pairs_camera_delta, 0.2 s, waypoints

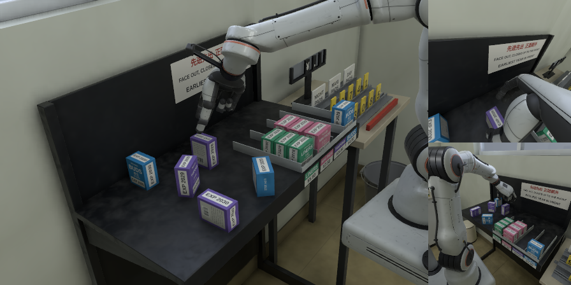R -33 -64 1172, -34 86 39, 6 -39 92, 81, tips 21 15 177, 34 118 178, 9 118 178, -14 57 94, -30 56 85. Base. Camera 651, -8 -87 -48

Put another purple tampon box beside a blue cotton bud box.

position x=+0 y=+7 z=+3 rotation rx=-1.3 ry=+15.4 rz=-1.7 thumb thumb_x=+0 thumb_y=+0 thumb_z=+0 middle middle_x=+0 middle_y=-1 middle_z=+0 ring ring_x=+0 ring_y=+0 ring_z=+0 little little_x=+0 little_y=-1 little_z=+0 | base forward=+0 left=+0 turn_left=+0.0
